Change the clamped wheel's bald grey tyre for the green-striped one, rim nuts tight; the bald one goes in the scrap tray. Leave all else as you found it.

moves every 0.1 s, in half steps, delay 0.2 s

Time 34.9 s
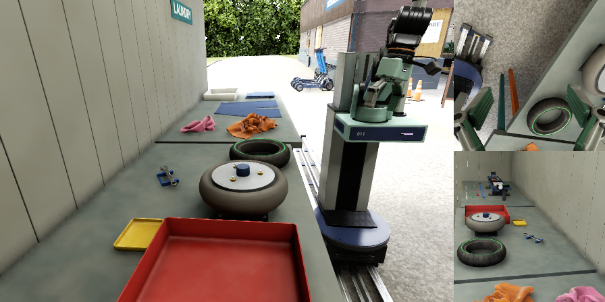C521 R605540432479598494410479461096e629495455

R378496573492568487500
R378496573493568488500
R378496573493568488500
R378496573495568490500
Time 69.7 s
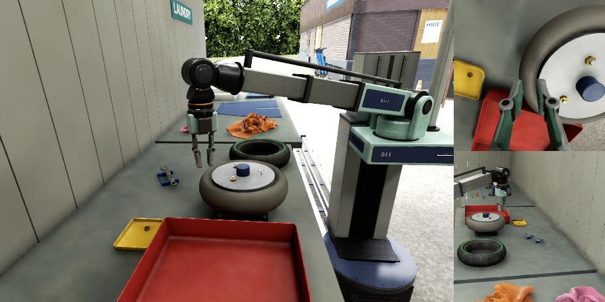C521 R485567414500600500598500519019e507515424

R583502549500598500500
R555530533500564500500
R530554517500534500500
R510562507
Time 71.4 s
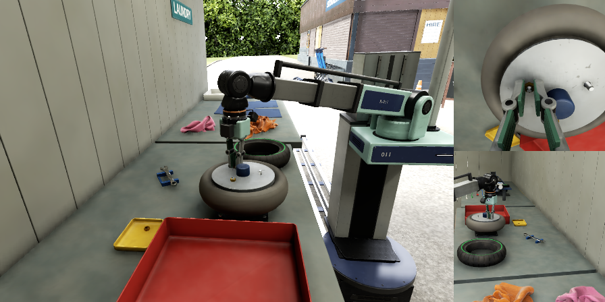C521 R504575425500600500580500440012e527523436

R500498500500380500500
R500498500500366500500
R500500500500362500500
R500500500500362500500
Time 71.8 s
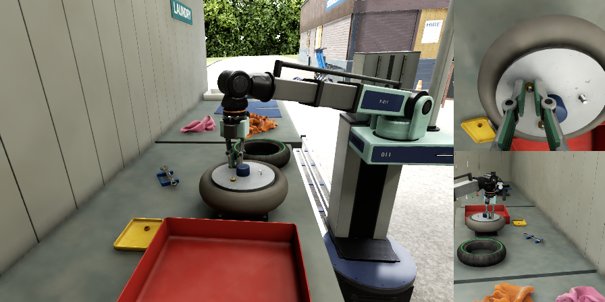C521 R504575425500600500594500465012e527523436

R500500500500360500500
R500500500500360500500
R500500500502360501500
R500500500502360501500
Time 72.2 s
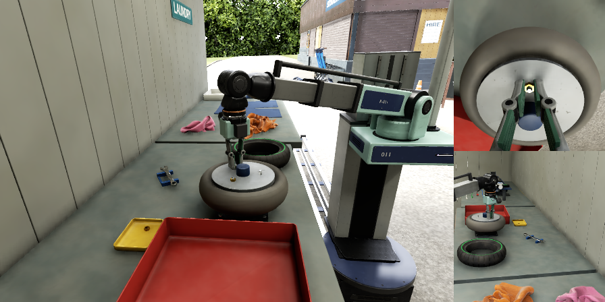C521 R504575426500600500587500549012e527523436

R500500500502360501500
R500500500500360500500
R500500500500360500500
R500500500500360500500
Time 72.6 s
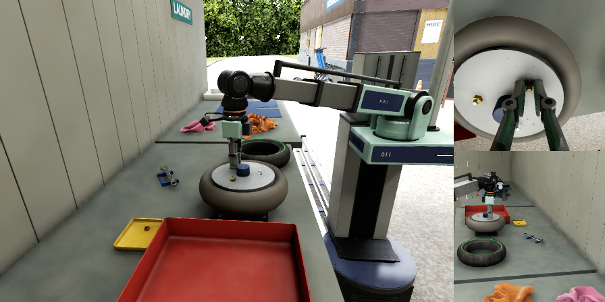C521 R504575425500600500526500596012e527523436

R500500500500360500500
R500500500500360500500
R500500500500360500500
R500500500500360500500
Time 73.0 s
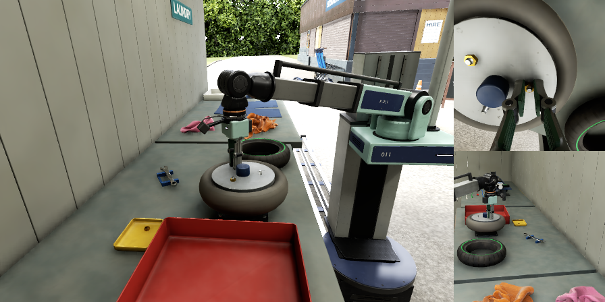C521 R504575425500600500450500587012e527523436

R500500500502360501500
R500500500502360501500
R500500500502358501500
R500500500500358500500
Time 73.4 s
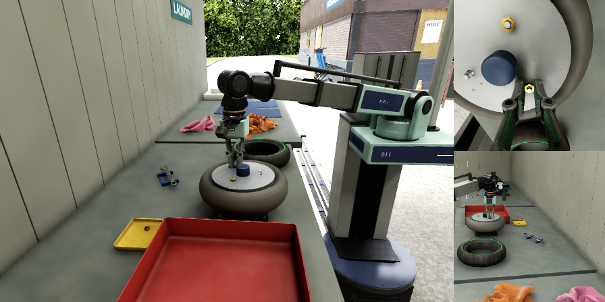C521 R504575425500600500403500525012e527523436

R500500500500360500500
R500500500500360500500
R500500500500360500500
R500500500500360500500
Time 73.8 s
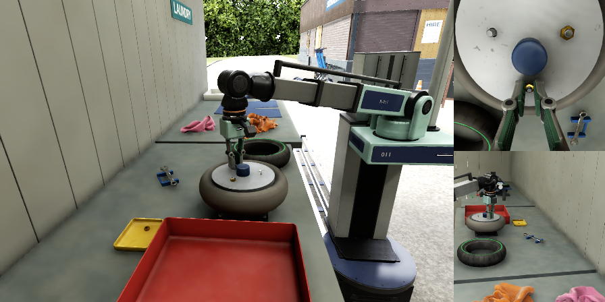C521 R504575425500600500414500449012e527523436

R500500500500360500500
R500500500500368500500
R500500500500404500500
R500502500500446500500
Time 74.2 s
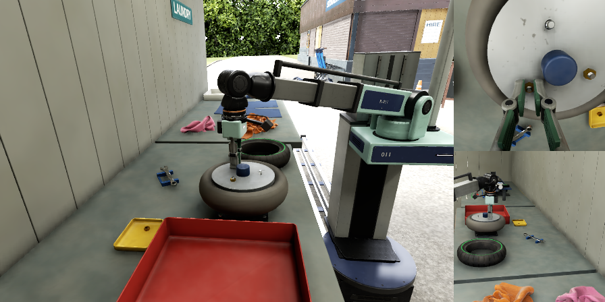C521 R504575425500600500476500403012e527523436

hold
hold
hold
hold
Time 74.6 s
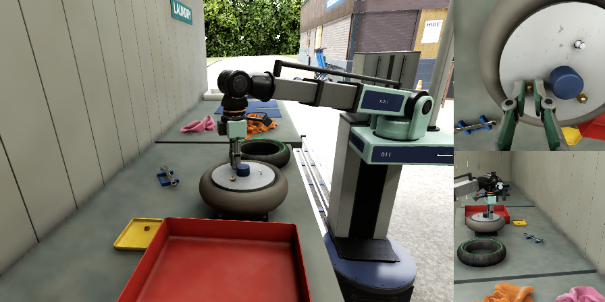C521 R504575425500600500518500402012e527523436

R500502500500504500510
R500502500500514500507
R500502500500554500500
R500502500500596500500
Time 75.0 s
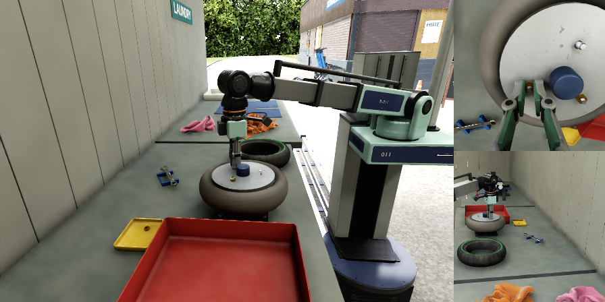C521 R504575425500600500518500402012e527523436

R500500500500628500500
R500498500500642500500
R500498500500646500500
R500500500500648500500
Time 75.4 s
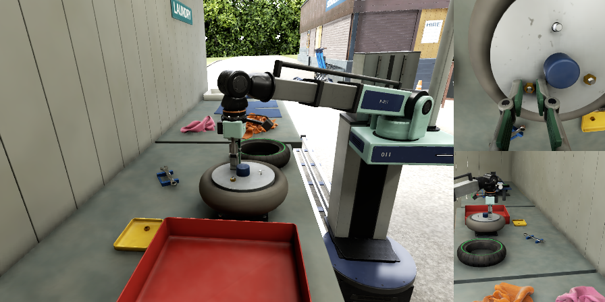C521 R504575425500600500476500403019e527523436

R500500500500648500500
R500500500500648500500
R500500500500648500500
R500500500500648500500
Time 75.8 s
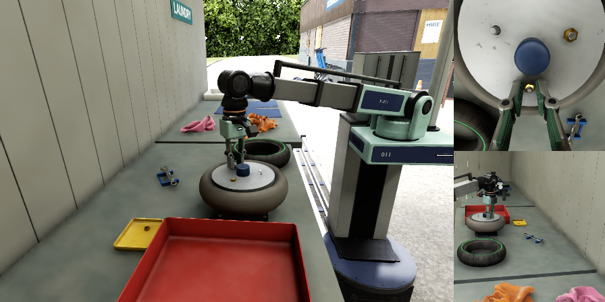C521 R504575425500600500408500462019e527523436

R500500500500648500500
R500500500500648500500
R500500500500648500500
R500500500500648500500
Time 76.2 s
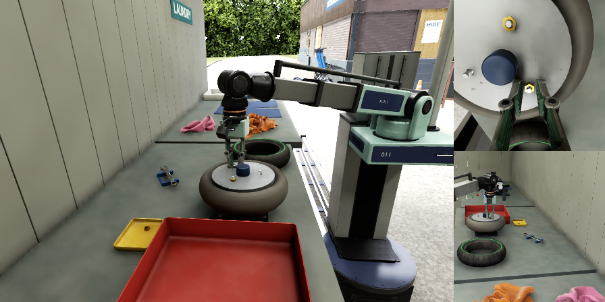C521 R504575426500600500410500543019e527523436

R500500500500650500500
R500500500500650500500
R500500500500648500500
R500500500500648500500
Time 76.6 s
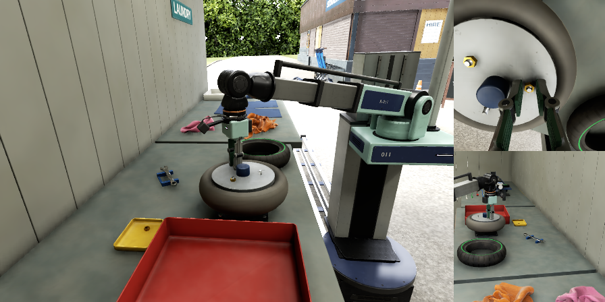C521 R504575426500600500471500596019e527523436

R500500500500648500500
R500500500500648500500
R500500500500648500500
R500500500499648502500
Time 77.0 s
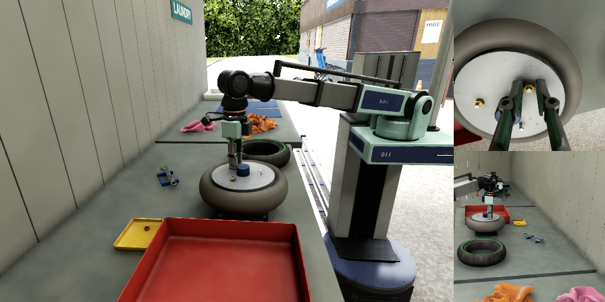C521 R504575426500600500552500585019e527523435

R500500500499648502500
R500500500500644500500
R500500500500622500500
R500500500500592500481
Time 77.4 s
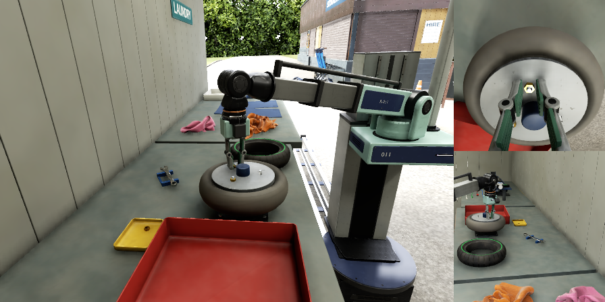C521 R504575426500600500598500519019e527523436

hold
R500500500500514500500
R500500500500458500500
R500500500500412500500
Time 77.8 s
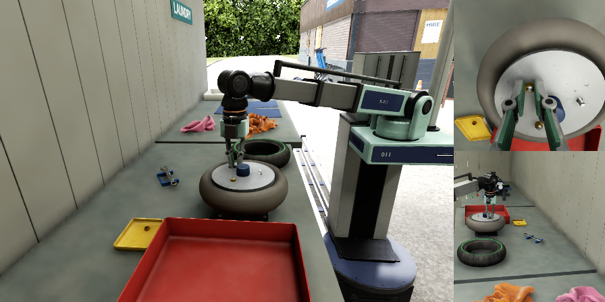C521 R504575426500600500595500470013e527523436

R500500500500378500500
R500500500500364500500
R500500500500360500500
R500500500500360500500
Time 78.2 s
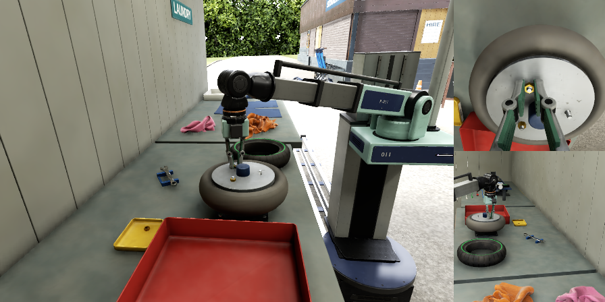C521 R504575426500600500599500517012e527523436

R500500500500358500500
R500500500500358500500
R500500500500358500500
R500500500500358500500
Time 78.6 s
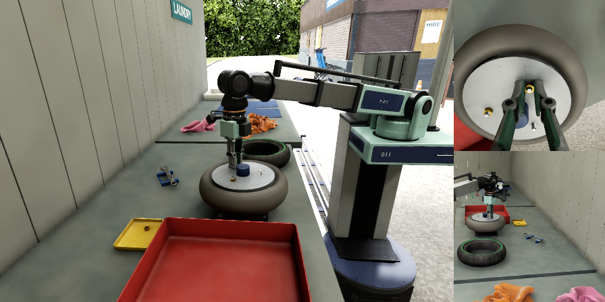C521 R504575426500600500557500582012e527522436

R500502500500358500500
R500502500500358500500
R500502500500358500500
R500502500500360500500
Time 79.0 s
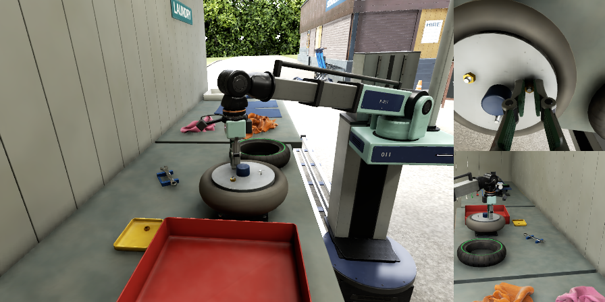C521 R504575425500600500480500598012e527522436

R500502500500360500500
R500502500502358501500
R500502500502358501500
R500502500502358501500
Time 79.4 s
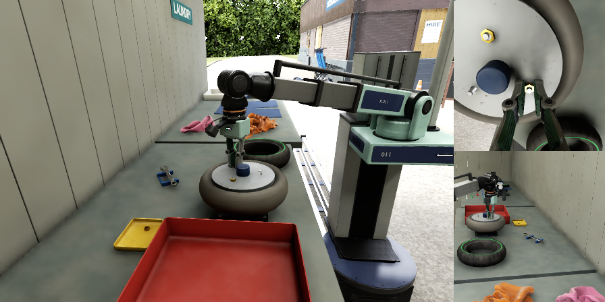C521 R504575425500600500416500554012e527522436

R500502500500358500500
R499502502500358500500
R499502502500358500500
R499502502500358500500
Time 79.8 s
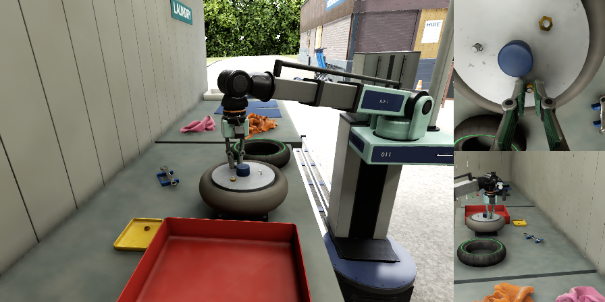C521 R504575425500600500403500477012e527522436

R499502502500358500500
R499502502500358500500
R500502500500358500500
R500502500500366500500
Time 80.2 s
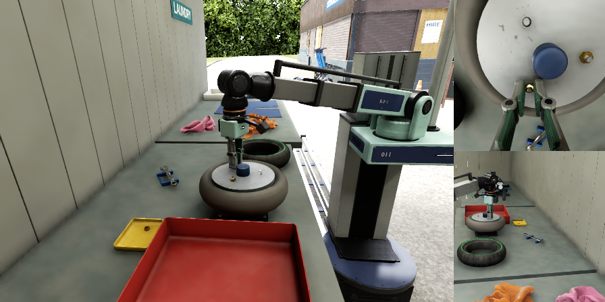C521 R504575425500600500449500414012e527522436

R500502500500404500500
R499502502500446500500
hold
hold
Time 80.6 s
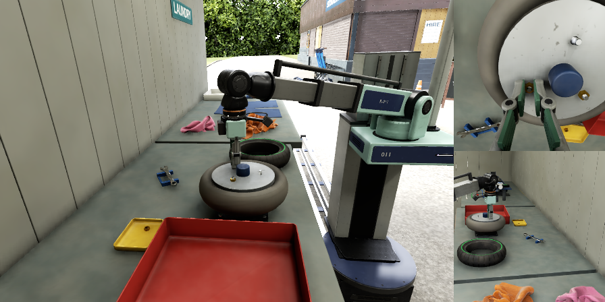C521 R505575425500600500513500401012e527522436

hold
hold
R500502500500504500510
R500502500500516500507
R500502500500554500500
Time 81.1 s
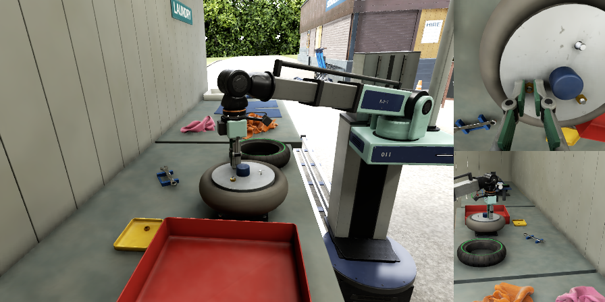C521 R505575425500600500519500402012e527522436

R500500500500596500500
R500500500500628500500
R498500499500642500500
R500500500500646500500
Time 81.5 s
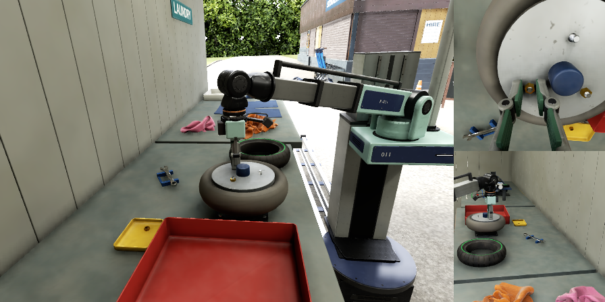C521 R504575426500600500503500400019e527523436

R500500500500648500500
R500500500500648500500
R500500500500648500500
R500500500500648500500
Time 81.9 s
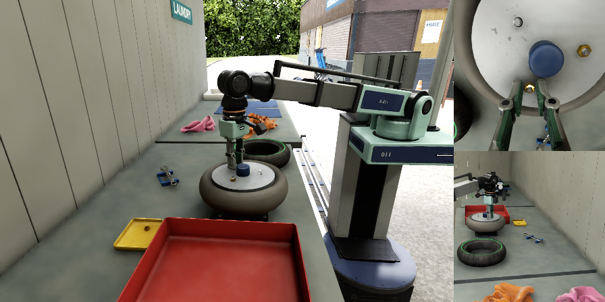C521 R504575426500600500431500427019e527523436

R500500500500648500500
R500500500500648500500
R500500500500648500500
R500500500500648500500
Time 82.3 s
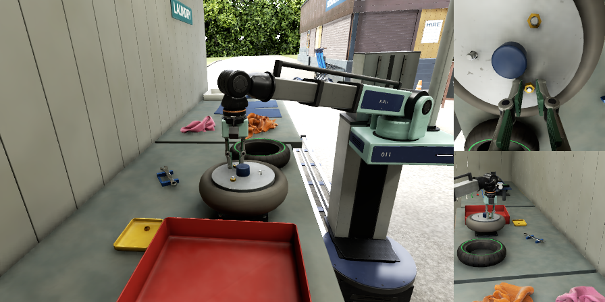C521 R504575426500600500401500513019e527523436

R500500500500648500500
R500500500500650500500
R500500500500650500500
R500500500500648500500
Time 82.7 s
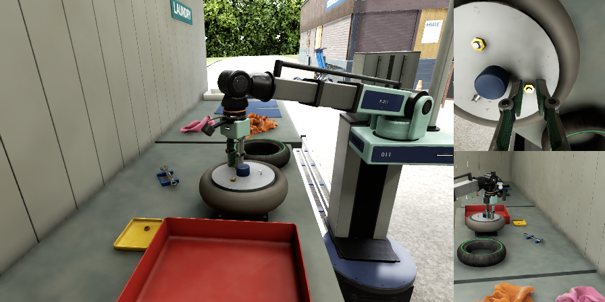C521 R504575426500600500443500582019e527523436

R500500500500648500500
R500500500500648500500
R500500500500648500500
R500500500500648500500
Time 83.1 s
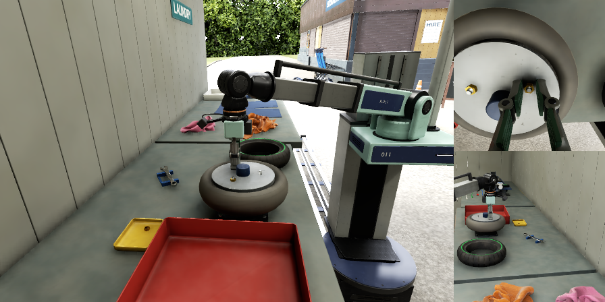C521 R504575426500600500513500599019e527523436

R500500500499648502500
R500500500499648502500
R500500500499644502500
R500500500500622500500
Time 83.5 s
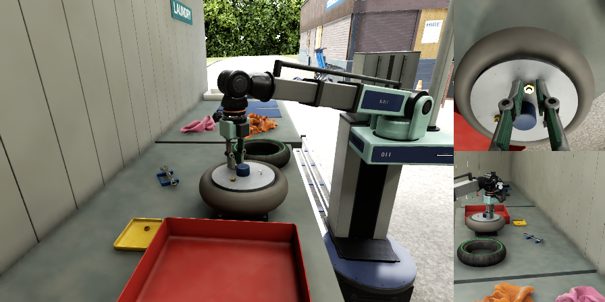C521 R504575426500600501588500548019e527523435

R500500500500592500481
hold
R500500500500514500500
R500500500500460500500
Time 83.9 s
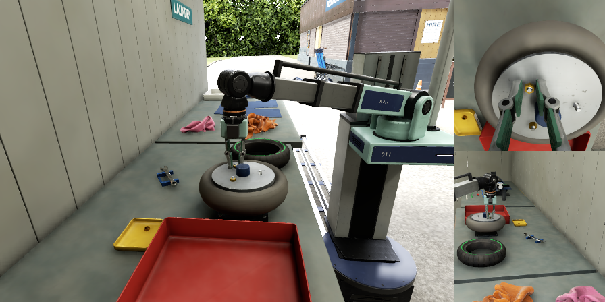C521 R504575426500600500599500484019e527523436

R500500500500412500500
R500500500500378500500
R500500500500364500500
R500500500500360500500
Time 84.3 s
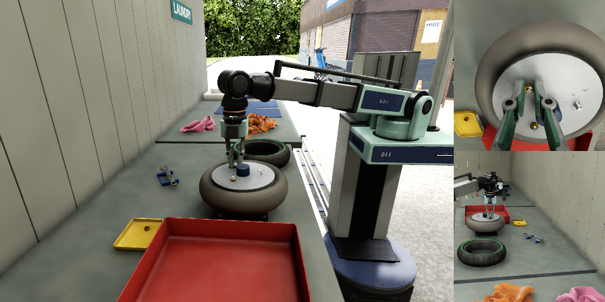C521 R504575426500600500598500482012e527523436

R500500500500358500500
R500500500501358498500
R500500500501358498500
R500500500501358498500
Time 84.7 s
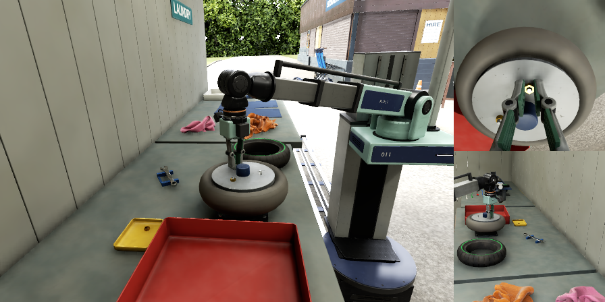C521 R504575426499600500578500562012e527523436

R500500500500358500500
R500500500500360500500
R500502500500360500500
R500502500500358500500
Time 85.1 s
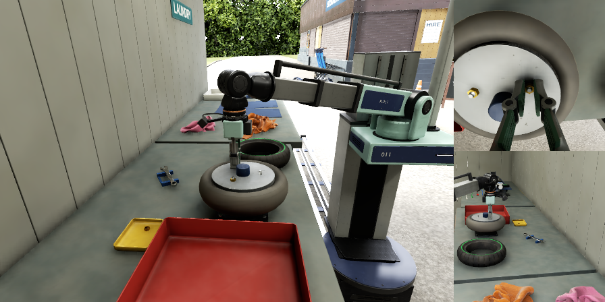C521 R504575425500600500510500600012e527522436

R500502500500358500500
R500502500500358500500
R500502500500358500500
R500502500502358501500
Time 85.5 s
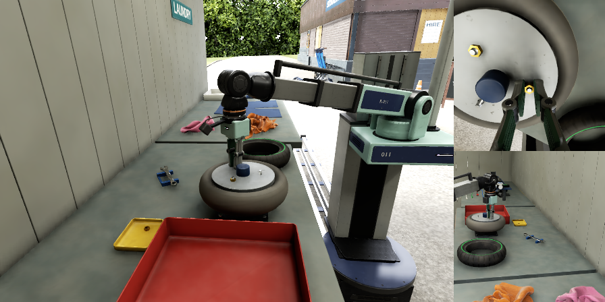C521 R504575425500600500436500577012e527522436

R500502500502358501500
R500502500502360501500
R499502502500360500500
R499502502500358500500
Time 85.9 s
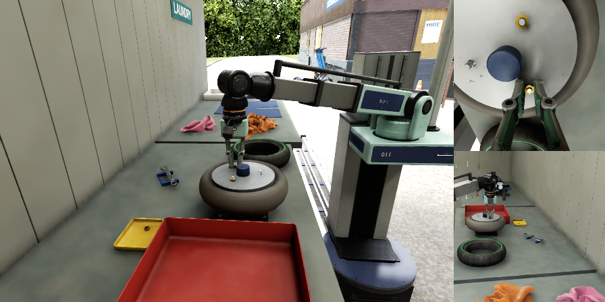C521 R504575425500600500401500517012e527522436

R499502502500358500500
R499502502502358501500
R499502502502358501500
R500502500500358500500
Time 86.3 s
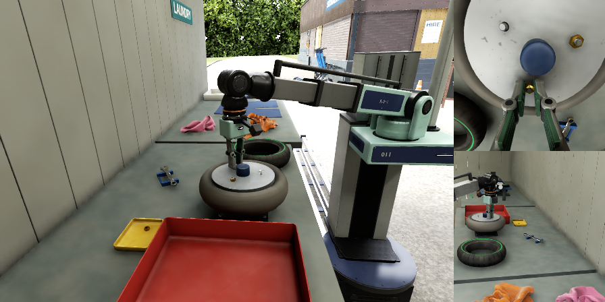C521 R504575425500600500425500434012e527522436

R499502502500366500500
R499502502500404500500
R499502502500446500500
hold
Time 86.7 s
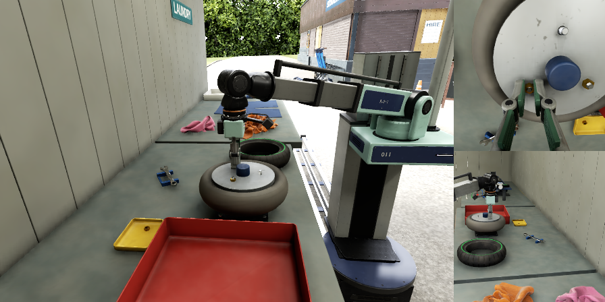C521 R505575425500600500495500400012e527522436

hold
hold
hold
R500502500500502500510
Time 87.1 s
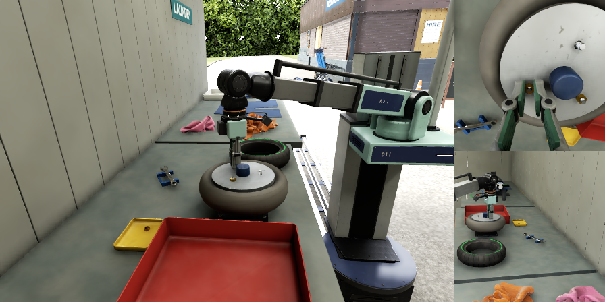C521 R505575425500600500519500402012e527522436

R500502500500504500507
R500502500500506500500
R500500500500514500500
R500500500500550500500
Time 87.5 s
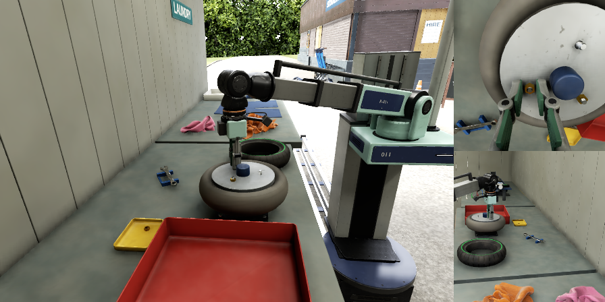C521 R504575426500600500518500402019e527523436

R498500499500590500500
R500500500500622500500
R500500500500636500500
R500500500500640500500
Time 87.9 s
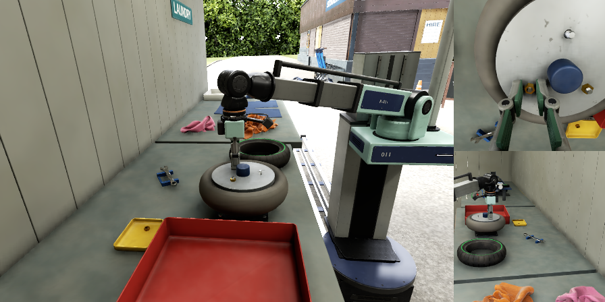C521 R504575426500600500486500401019e527523436

R500500500500642500500
R500500500500642500500
R500500500500642500500
R500500500500642500500
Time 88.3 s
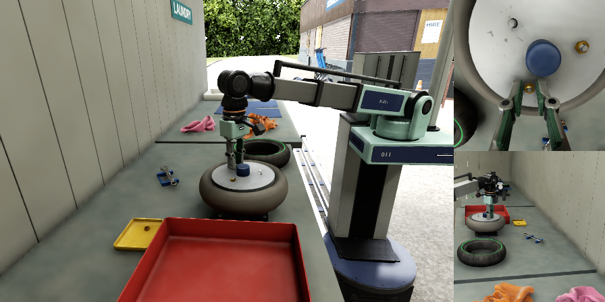C521 R504575426500600500420500440019e527523436

R500500500500642500500
R500500500500642500500
R500500500500642500500
R500500500500642500500
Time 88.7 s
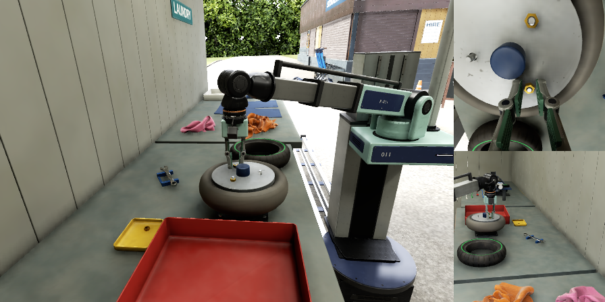C521 R504575426500600500401500516019e527523436

R500500500500642500500
R500500500500642500500
R500500500500642500500
R500500500500642500500
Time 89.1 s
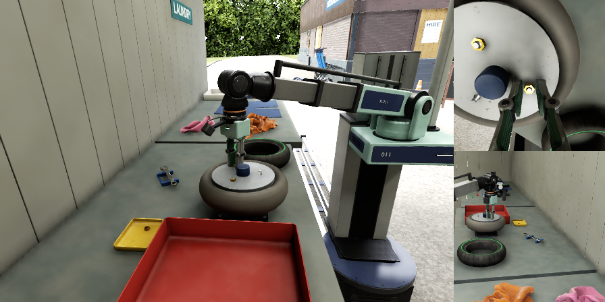C521 R504575426500600500443500582019e527523436

R500500500500642500500
R500500500500642500500
R500500500500638500500
R500498500500612500500
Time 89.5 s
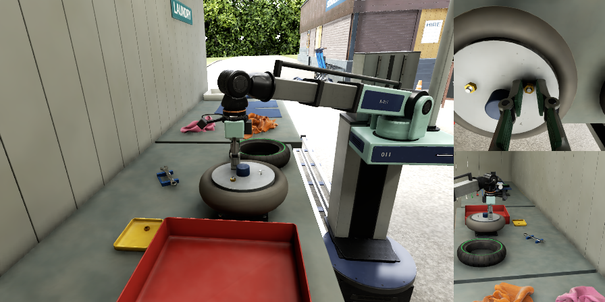C521 R504575426500600500519500598019e527523436

R500496500500582500481
R500494500500546500500
R500496500500520500500
R500498500500502500500
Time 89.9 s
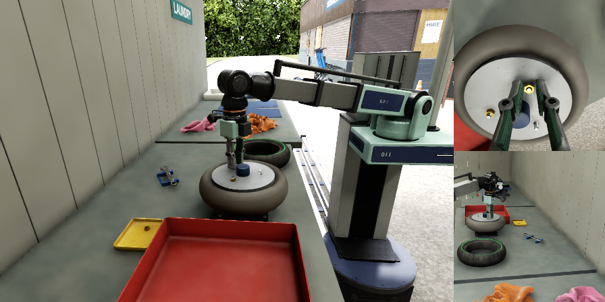C521 R504574426500600501572500570018e527522435

R500498500500488500500
R500498500498450499500
R500498500498408499500
R500498500498374499500
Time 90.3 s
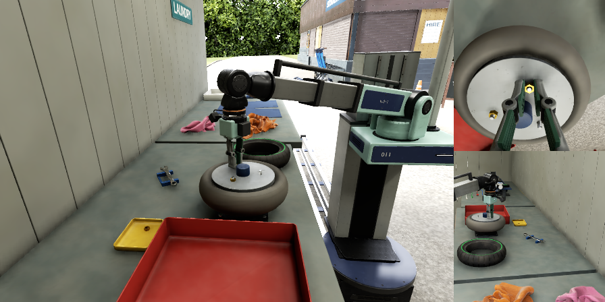C521 R504574425500600501572500569012e527522435

R500498500500360500500
R500498500500354500500
R500498500500354500500
R500498500500354500500
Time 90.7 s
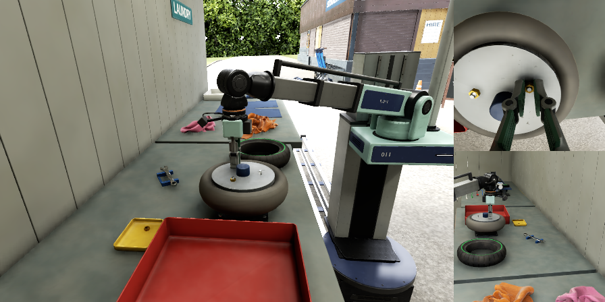C521 R504574425500600500513500599012e527522436

R500498500500354500500
R500498500500352500500
R500498500500352500500
R500498500500352500500
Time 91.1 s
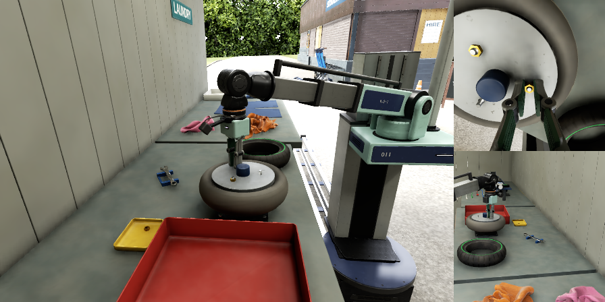C521 R504574425500600500436500577012e527522435

R500498500500352500500
R500500500500354500500
R500500500500354500500
R500500500500354500500
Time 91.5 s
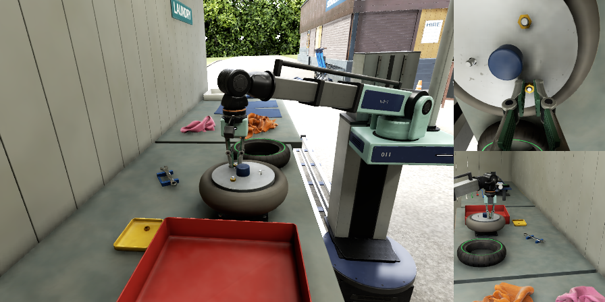C521 R504574425500600500400500504012e527522435

R500498500500360500500
R500498500500398500500
R500496500
R500494500500478500500
